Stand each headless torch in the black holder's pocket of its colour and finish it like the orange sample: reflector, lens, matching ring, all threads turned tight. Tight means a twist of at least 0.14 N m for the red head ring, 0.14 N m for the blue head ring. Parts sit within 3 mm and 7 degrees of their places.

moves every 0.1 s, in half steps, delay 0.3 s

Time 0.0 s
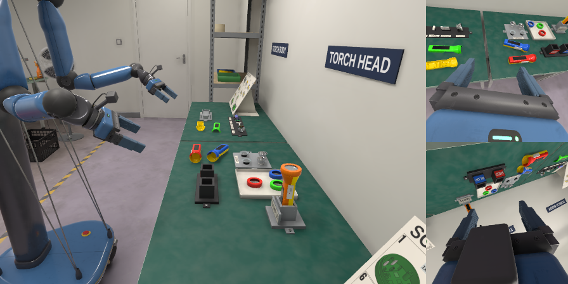C520 R443570443571555543465474590094e338547465 L447570589579557478474500403094e324547578

hold
B501500499
B504500497
B508501495
B512501493
B516501490
B520501487
B523502485
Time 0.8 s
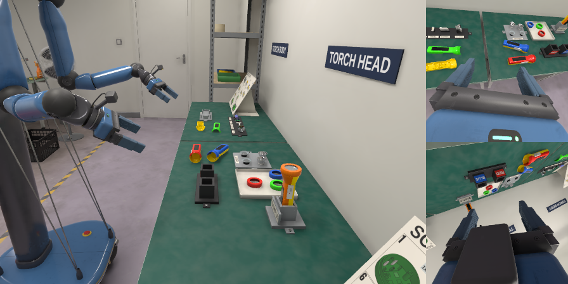C520 R443570442572555543466474590094e339547465 L448570588579556478473500404094e327547579

B526502483
B529501482
B531501480
B533502478
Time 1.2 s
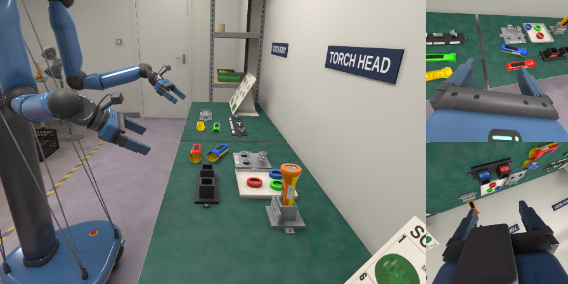C520 R448570439573555540469474592094e345547466 L458570585579557475470500405094e337547579

B536502477
B538502476
B538502475
B538502475
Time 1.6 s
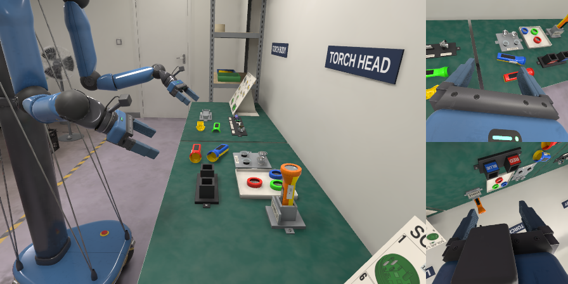C520 R457570431576555535475474593094e355547465 L477570576577557470464500407094e354547579

B539502475
B540502475
B539502475
B538502475
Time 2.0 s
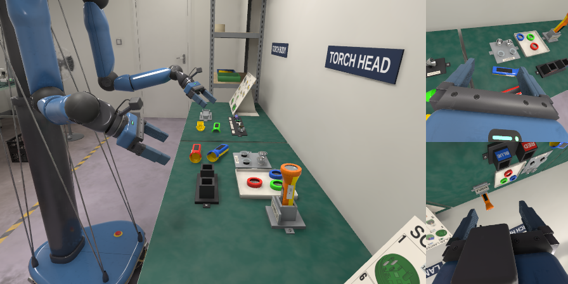C520 R466570424578556530482474595094e368547464 L496570567574557465457500410094e376547578

R500500500 B537502476
B535502477
B533502479
B531502480
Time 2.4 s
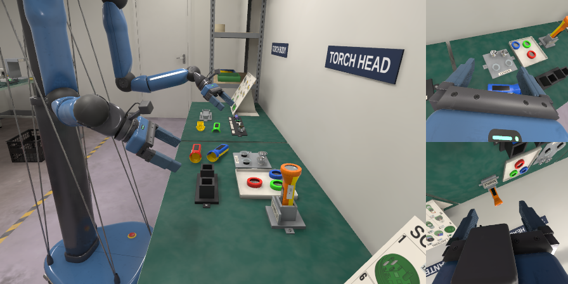C520 R475570414580556524489474596094e381547462 L516570554571557459450500413094e397547574

B528502482
L498498501 B525502484
B522502486
B519501488
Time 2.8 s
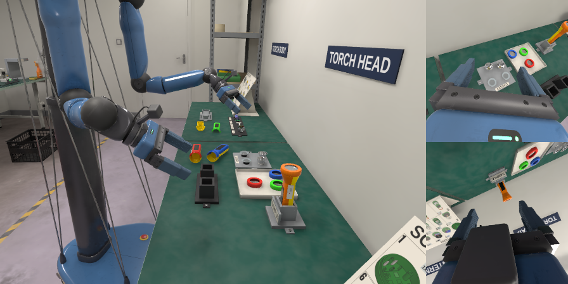C520 R484570403581556517497474597094e391547459 L535570540568557454444500417094e416547570

B515501490
B511501492
B507500495
B504500498
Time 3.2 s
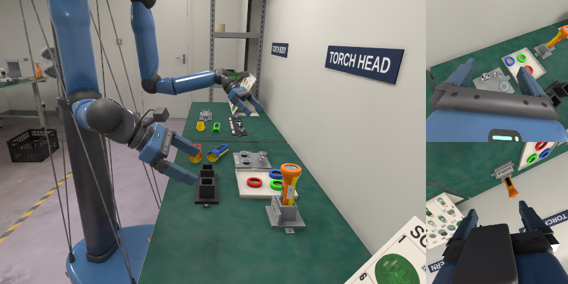C520 R488570398582556514501474597094e398547457 L545570532566557451441500420094e428547567

hold
hold
hold
hold
